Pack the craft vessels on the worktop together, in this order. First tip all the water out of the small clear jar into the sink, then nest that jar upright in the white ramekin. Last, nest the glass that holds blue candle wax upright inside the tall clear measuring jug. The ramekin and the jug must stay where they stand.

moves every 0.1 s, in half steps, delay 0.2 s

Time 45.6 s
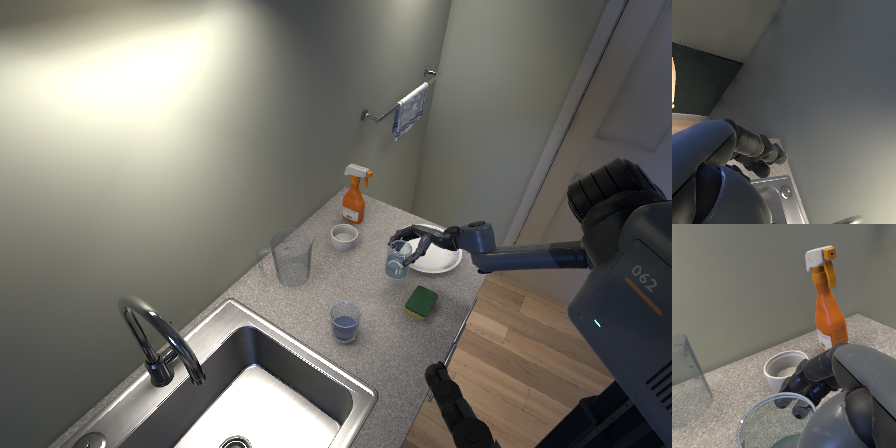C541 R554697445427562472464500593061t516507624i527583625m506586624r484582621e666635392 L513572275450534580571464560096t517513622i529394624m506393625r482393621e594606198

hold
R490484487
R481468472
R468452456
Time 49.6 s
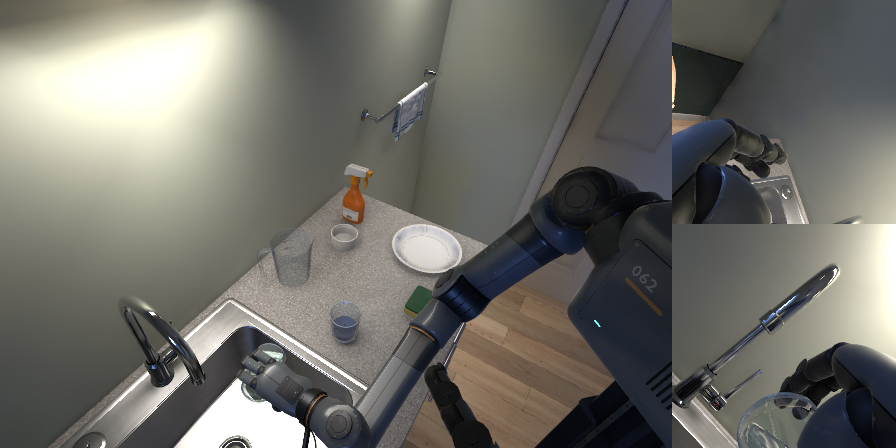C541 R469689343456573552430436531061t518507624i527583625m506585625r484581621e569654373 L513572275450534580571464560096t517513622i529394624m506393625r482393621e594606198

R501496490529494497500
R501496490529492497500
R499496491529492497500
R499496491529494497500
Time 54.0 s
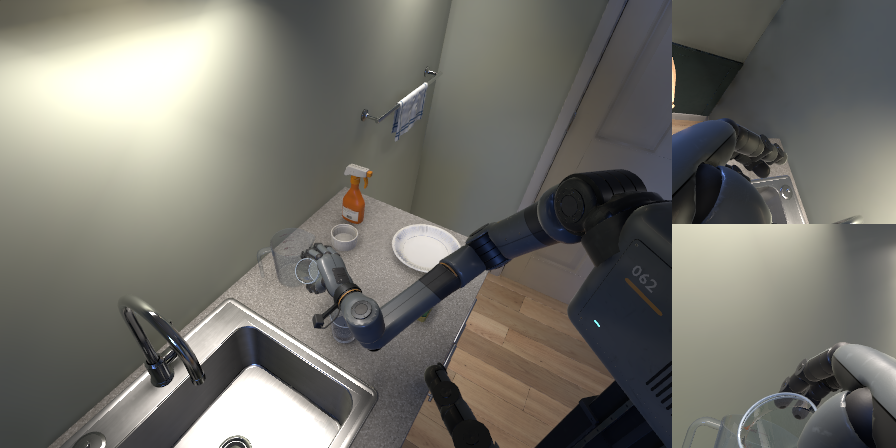C541 R491680410449566555490432573061t517507624i527583625m506585625r484581621e595653408 L513572275450534580571464560096t517513622i529394624m506393625r482393621e594606198

R527498582475518521500
R528500583475518521500e534490519
R528498583475516521500
R529498585475516521500
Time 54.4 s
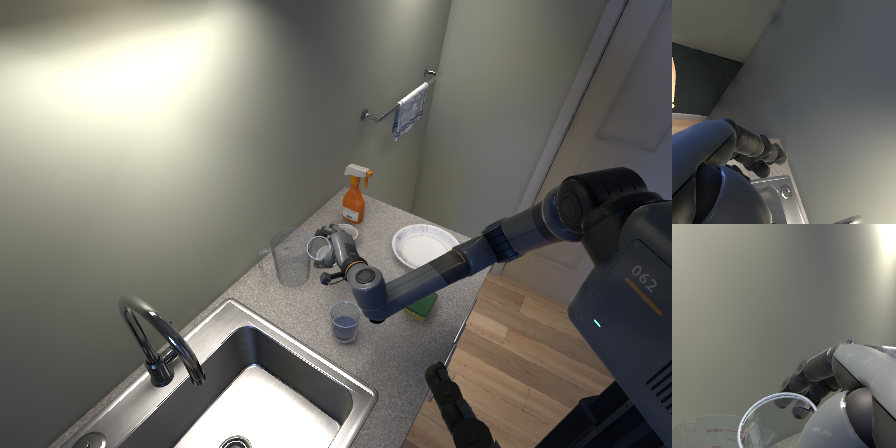C541 R498680431444567548513450585061t517507624i527583625m506585625r484581621e605652412 L513572275450534580571464560096t517513622i529394624m506393625r482393621e594606198

R528500583477518520500
R528502583477518520500e527492507
R528508583475516521500e526492508
R528512583475516521500e524494505
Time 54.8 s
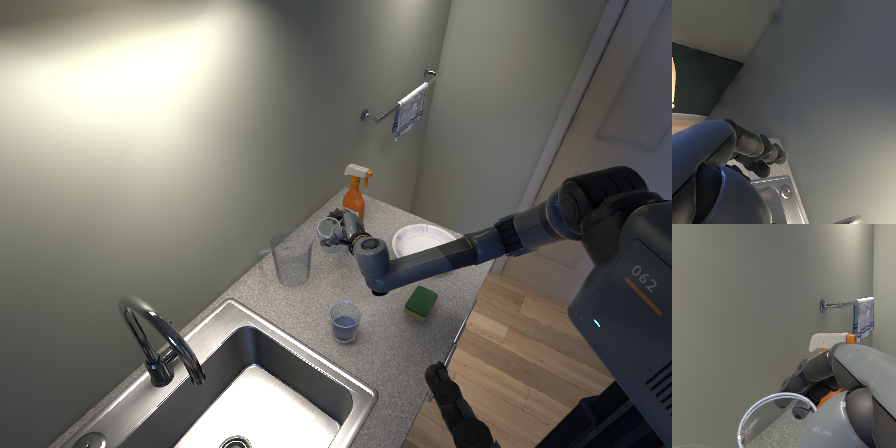C541 R504680450439566543531470590061t517507624i527583625m506585625r484581621e612650415 L513572275450534580571464560096t517513622i529394624m506393625r482393621e594606198

R529516585475518521500e518496503
R531518589479516519500e515494505
R531520589485510514500e511502496
R529520585492506507500e506508490
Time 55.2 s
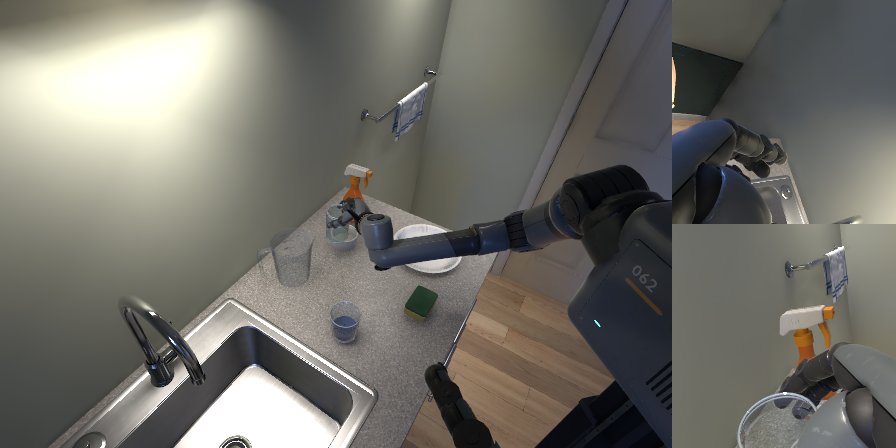C541 R510683469433563539546494589061t517507624i527583625m506585625r484581621e617648416 L513572275450534580571464560096t517513622i529394624m506393625r482393621e594606198

R522524561
R513526534
R505516513
R501504502500500500500
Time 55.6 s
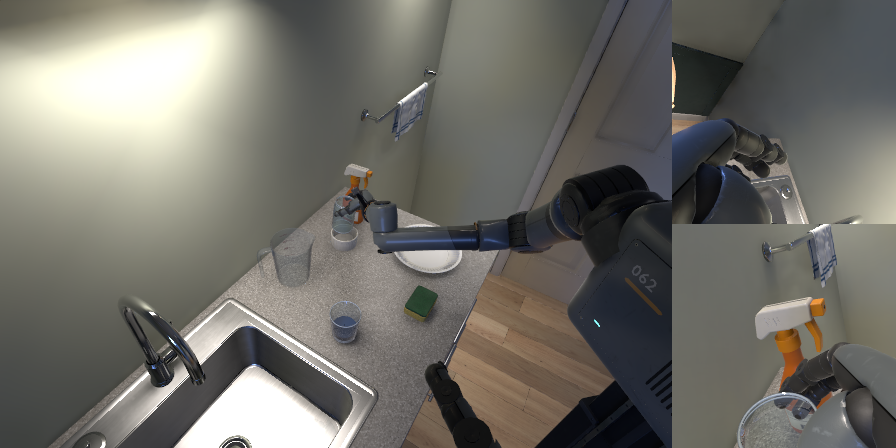C541 R515689485432562538549501587061t516507624i527583625m506586625r484581621e618649415 L513572275450534580571464560096t517513622i529394624m506393625r482393621e594606198

hold
hold
hold
hold
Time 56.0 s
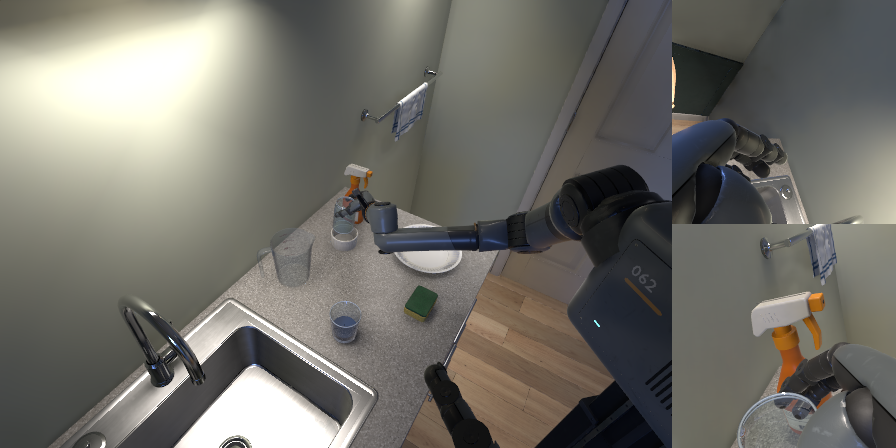C541 R515690486432562538549501587061t516507624i527583625m506586625r484581621e618649415 L513572275450534580571464560096t517513622i529394624m506393625r482393621e594606198

R502510499500500496500i499480497r499495500
R502520499499500491500
R502526499
R500526500
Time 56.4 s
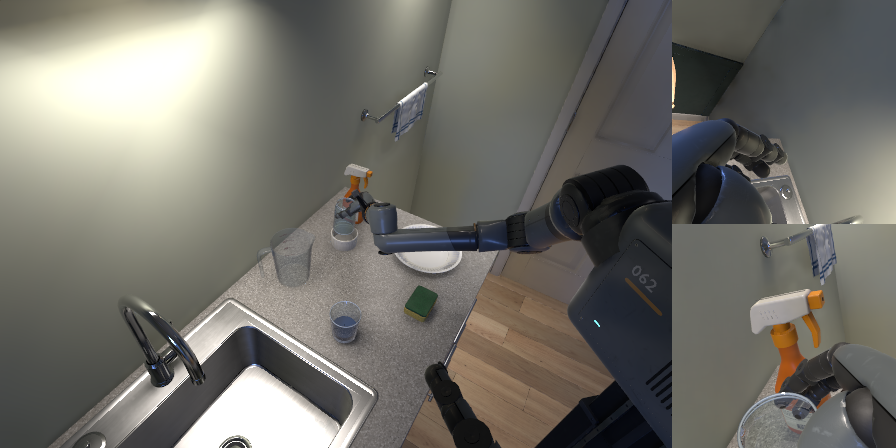C541 R516692486433564538549500587061t516507624i527583625m506586625r484581621e618649415 L513572275450534580571464560096t517513622i529394624m506393625r482393621e594606198

R501528497499500498500
R502528499
R500528500
R500528500e486514480
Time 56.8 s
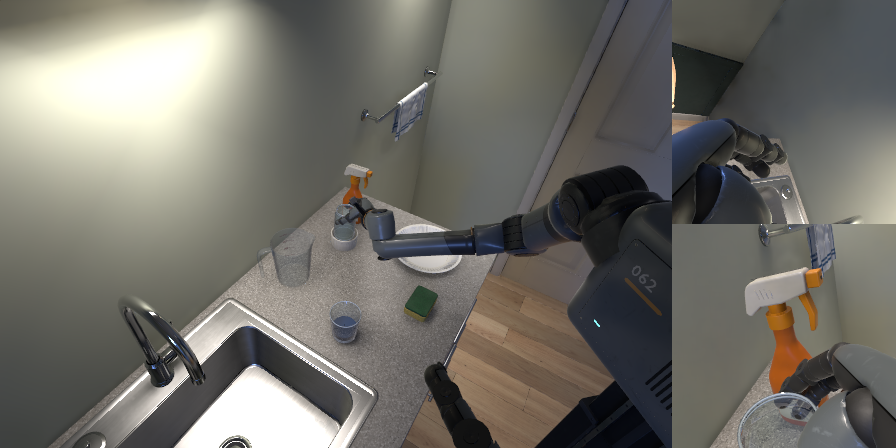C541 R516699485435566537549499587061t516507624i527583625m506586625r484581621e616650414 L513572275450534580571464560096t517513622i529394624m506393625r482393621e594606198

R500526500e488514479
R502522499
R502510499i499480497r499495500
Ri499480497r499495500
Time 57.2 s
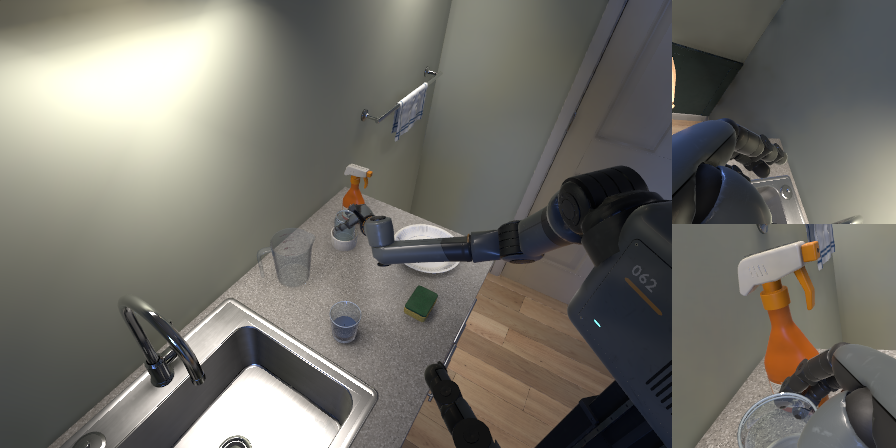C541 R516705486435566537549499587061t516507624i527583625m506586625r484581621e613653411 L513572275450534580571464560096t517513622i529394624m506393625r482393621e594606198

Ri499479497r499495500
Rt504537492i499479497r499495500
R500502500t503529496i500484498m500490498r499496500
Rt501510500i500495500m500497500r500499500
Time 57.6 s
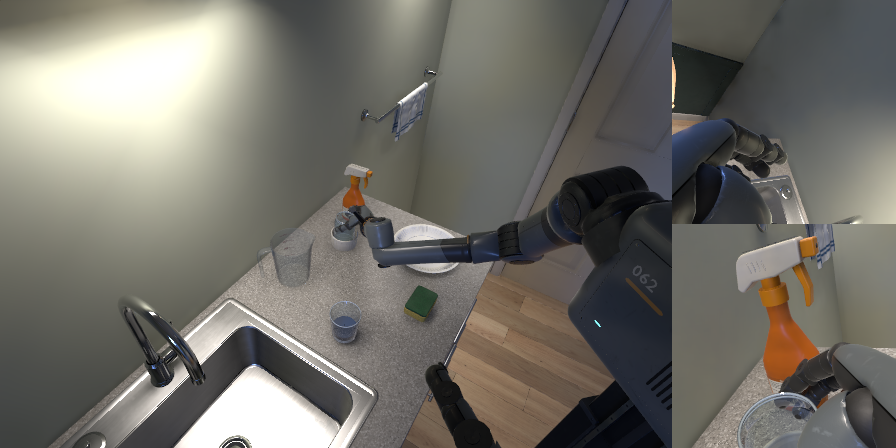C541 R516705485435566538549499587061t516507624i527583625m506586625r484581621e613653411 L513572275450534580571464560096t517513622i529394624m506393625r482393621e594606198

Rt499500500i500501500m500501500r500501500
Rt499499500i500501500m500501500r500502500
Rt500499500i500502500m500502500r500502500
Rt500499500i500502500m500502500r500503500
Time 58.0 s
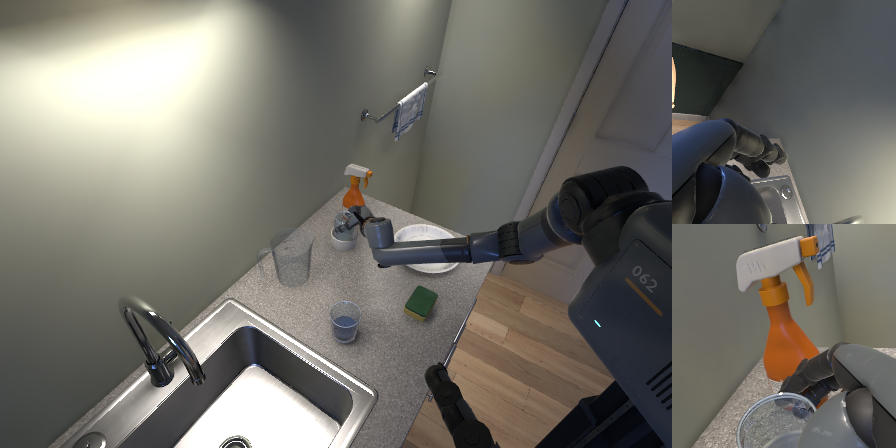C541 R516705485435566538549499587064t517505624i527584625m506587625r484582621e613653411 L513572275450534580571464560096t517513622i529394624m506393625r482393621e594606198

Rt500495500i501507500m500506500r499507500
Rt500489500i501513500m500510500r499514500
Ri501512500m500510500r499513500
Rt500495500r499509500
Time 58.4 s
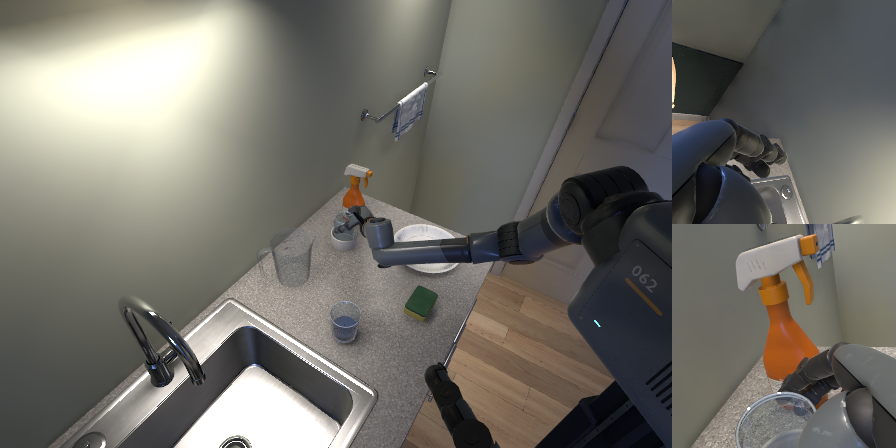C541 R516706485435566538549499587072t516501624i527589625m506591625r484588621e613653411 L513572275450534580571464560096t517513622i529394624m506393625r482393621e594606198

R502496499
R509482495
R516464491t500501500
R526450485
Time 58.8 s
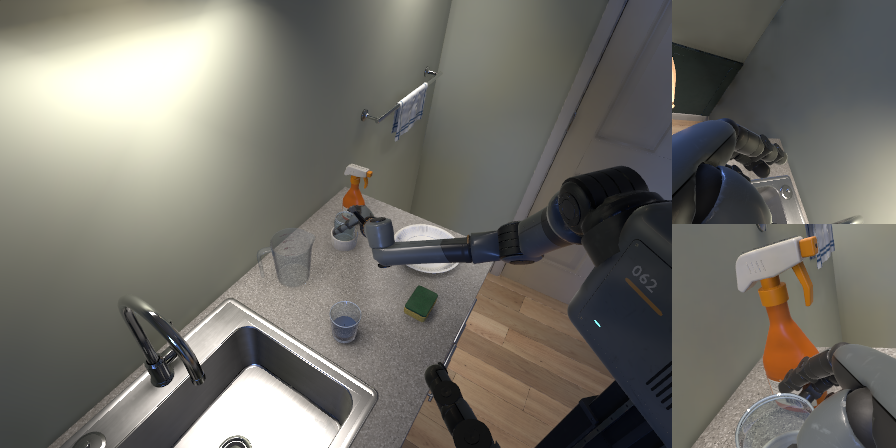C541 R516705485435566537549499587089t516494624i528599625m506599625r483599621e613653411 L513572275450534580571464560096t517513622i529394624m506393625r482393621e594606198

R534444483
R532452484
R524462486e534490503
R514480492
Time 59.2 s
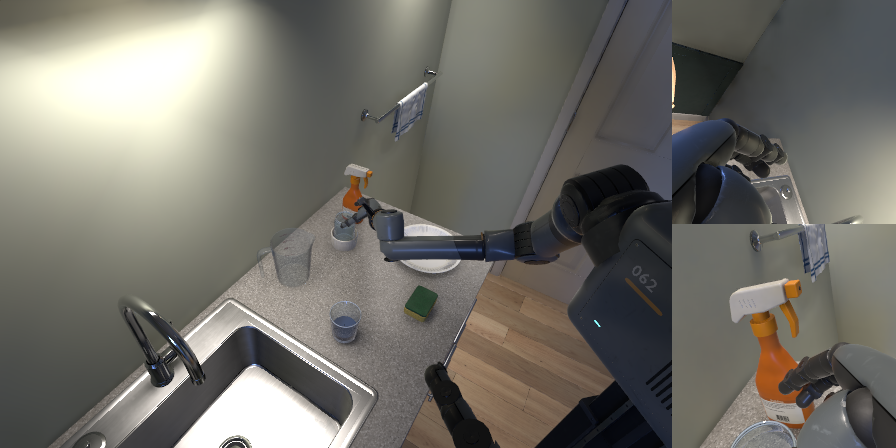C541 R522694482435566537549499587088t517495624i528599625m506599625r483599621e621652410 L513572275450534580571464560096t517513622i529394624m506393625r482393621e594606198

hold
hold
hold
R498500485500494496500t500502500i500497500m500498500r500498500
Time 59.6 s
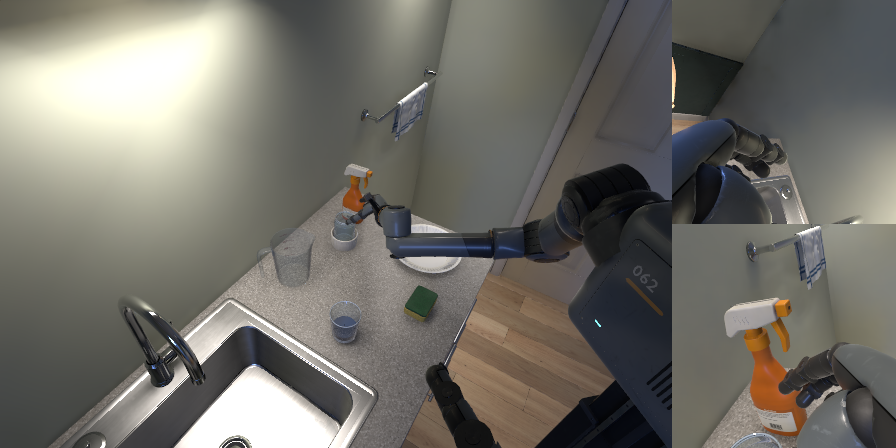C541 R525691480435566537549500587088t517494624i528599625m506599625r483599621e626651410 L513572275450534580571464560096t517513622i529394624m506393625r482393621e594606198

R497500467499488491500t500508500i499492500m500492500r501492500
R497502451496482486500t500511500i499488500m500489500r501489500
R495502440496476481500t500510500i499489500m500488500r501489500
R493502432497472479500t500510500i499489500m500488500r501489500e523484512
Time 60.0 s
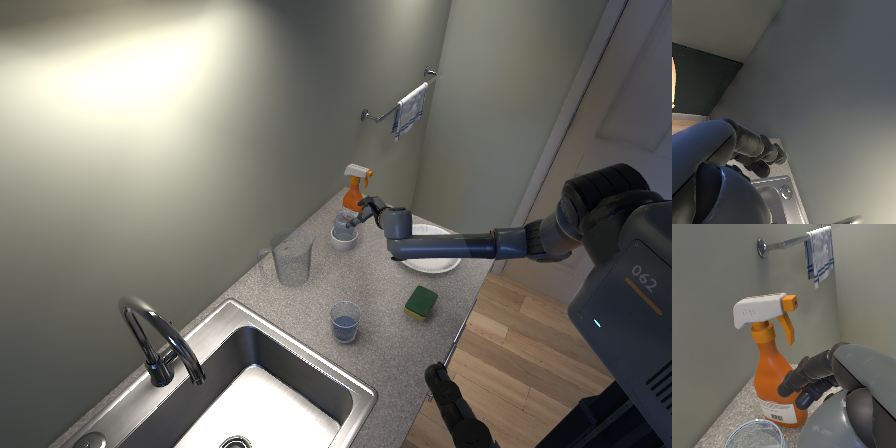C541 R524691476436569533544498590078t517499624i528594625m506595625r483594621e628651410 L513572275450534580571464560096t517513622i529394624m506393625r482393621e594606198

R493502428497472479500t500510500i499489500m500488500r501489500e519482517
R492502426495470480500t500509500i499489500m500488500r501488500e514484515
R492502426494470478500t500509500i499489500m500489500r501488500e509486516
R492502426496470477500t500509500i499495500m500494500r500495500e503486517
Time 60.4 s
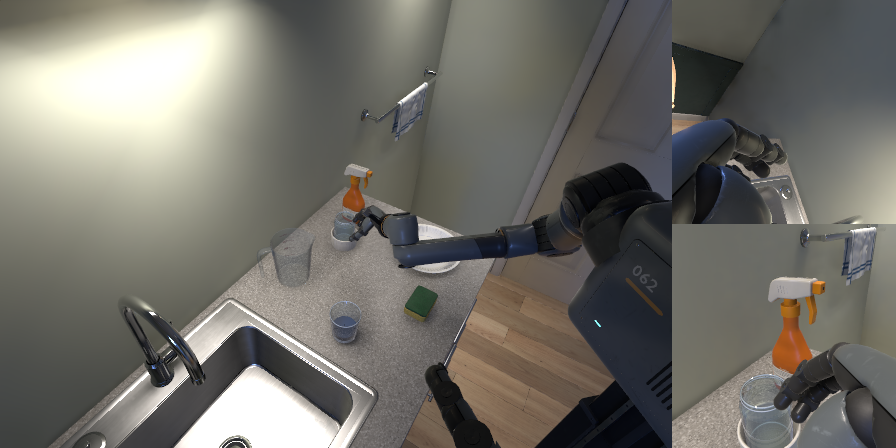C541 R523692460442579518524495597051t517512624i526579625m506580625r484580621e632648412 L513572275450534580571464560096t517513622i529394624m506393625r482393621e594606198

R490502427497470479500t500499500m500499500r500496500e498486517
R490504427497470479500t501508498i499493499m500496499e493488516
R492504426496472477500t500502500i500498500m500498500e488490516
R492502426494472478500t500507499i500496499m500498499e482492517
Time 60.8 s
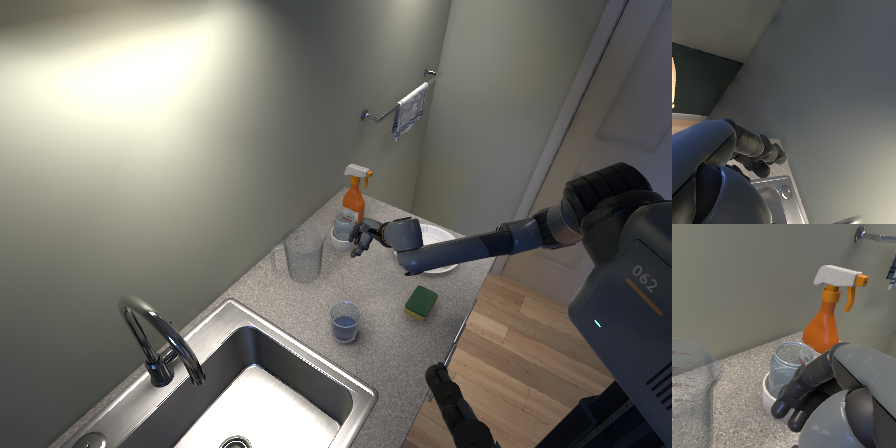C541 R521693443454589504500496600037t517518624i526572625m506572625r485572621e633645415 L513572275450534580571464560096t517513622i529394624m506393625r482393621e594606198

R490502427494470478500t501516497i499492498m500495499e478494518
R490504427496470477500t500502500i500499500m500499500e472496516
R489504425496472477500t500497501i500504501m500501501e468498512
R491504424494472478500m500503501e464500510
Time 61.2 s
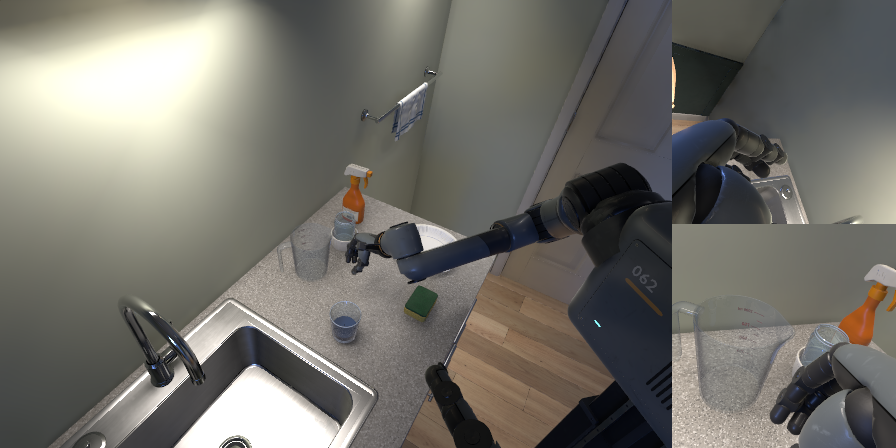C541 R520694426470595492478502598019t517530622i525564623m506568624r485571621e629643419 L513572275450534580571464560096t517513622i529394624m506393625r482393621e594606198

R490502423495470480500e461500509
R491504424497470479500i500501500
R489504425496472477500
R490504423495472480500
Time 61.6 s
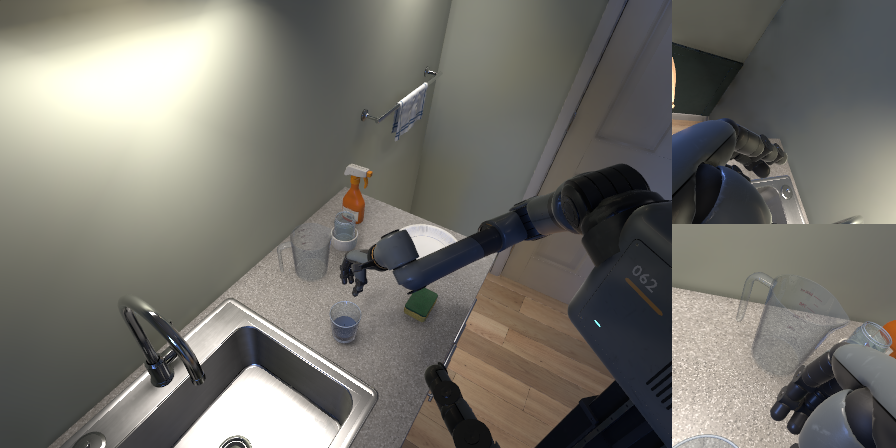C541 R518695409489598484458510590030t517524624i526570625m506570625r485571621e622643421 L513572275450534580571464560096t517513622i529394624m506393625r482393621e594606198

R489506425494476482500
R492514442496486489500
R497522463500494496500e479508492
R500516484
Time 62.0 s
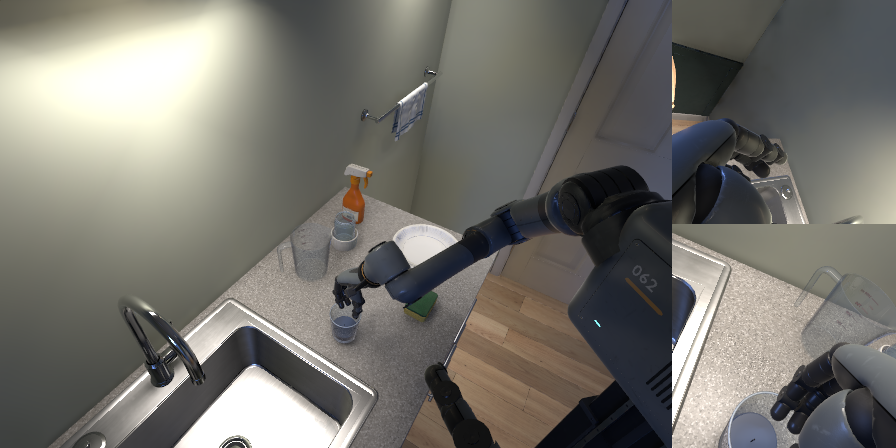C541 R516696393507598480444520580030t517523624i526570625m506570625r485571621e611645420 L513572275450534580571464560096t517513622i529394624m506393625r482393621e594606198

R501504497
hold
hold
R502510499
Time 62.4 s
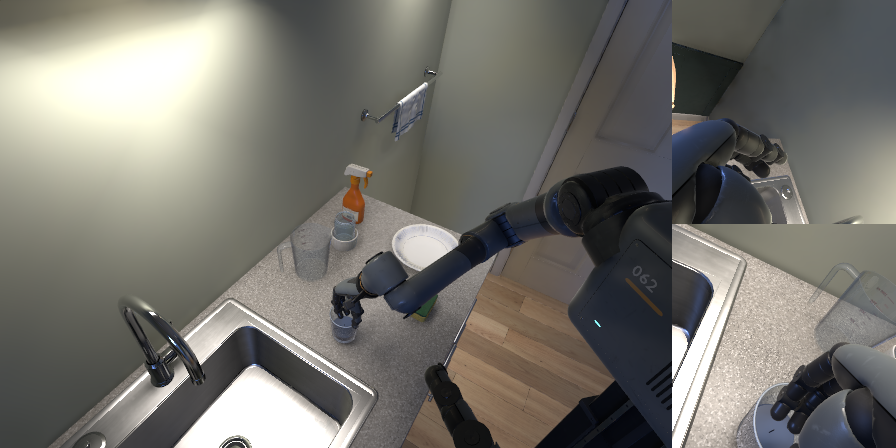C541 R516699389508598481443520580030t517523624i526570625m506570625r485571621e608646419 L513572275450534580571464560096t517513622i529394624m506393625r482393621e594606198

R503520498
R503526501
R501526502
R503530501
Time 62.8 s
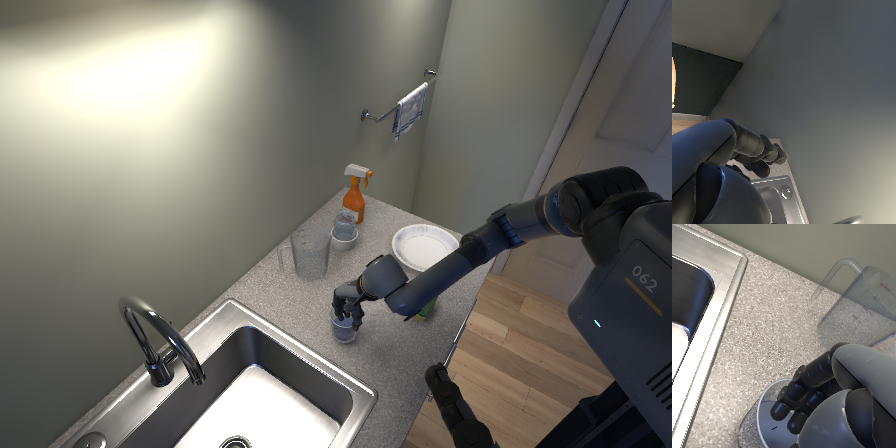C541 R516702389508598481443520580030t517523624i526570625m506570625r485571621e609647419 L513572275450534580571464560096t517513622i529394624m506393625r482393621e594606198

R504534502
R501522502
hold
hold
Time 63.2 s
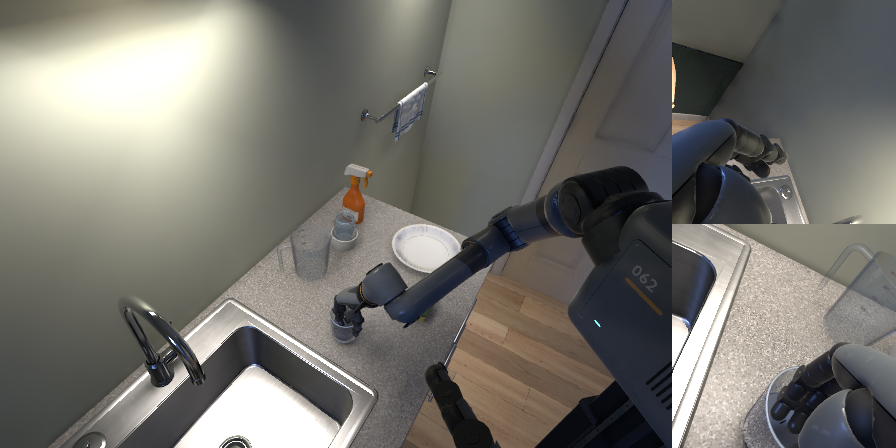C541 R517708390508598481443520580030t517523624i526570625m506570625r485571621e609648417 L513572275450534580571464560096t517513622i529394624m506393625r482393621e594606198

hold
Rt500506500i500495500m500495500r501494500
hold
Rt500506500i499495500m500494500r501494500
